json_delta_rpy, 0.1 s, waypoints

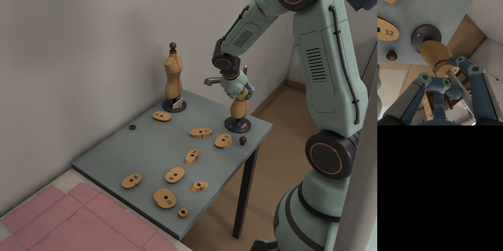R 326 -300 969, -8 -50 -86, -14 -85 50, 42, tips 0 28 102, 26 13 150, -27 13 149. Base. Camera 37 634 1576, 37 -70 -61, -88 -48 1

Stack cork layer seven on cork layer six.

{"arm": {"position": {"x": 0.0, "y": 0.0, "z": -4.5}, "rotation": {"roll": 0.0, "pitch": -0.1, "yaw": 0.1}, "grip": 0.19, "thumb": {"thumb_x": 0.0, "thumb_y": 0.1, "thumb_z": -0.1}, "index": {"index_x": -5.6, "index_y": -1.1, "index_z": -1.7}, "middle": {"middle_x": 6.3, "middle_y": -0.9, "middle_z": -1.2}}, "base": {"forward": -0.4, "left": 0.1, "turn_left": 0.0}}
